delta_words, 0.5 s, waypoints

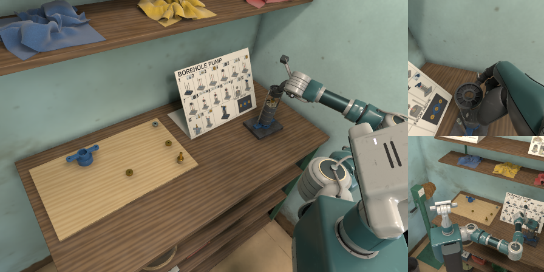R 397 663 929, -33 81 48, 82 -1 57, 34, tips 15 12 124, 15 77 125, 6 44 63, -10 43 56, -22 42 51. Base. Camera 886, 8 72 69, 99 -12 0

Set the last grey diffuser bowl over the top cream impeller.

R left 1 down 44 near 1 close 16t500512499i501488498m500500500r500499500l501500500 B500500500
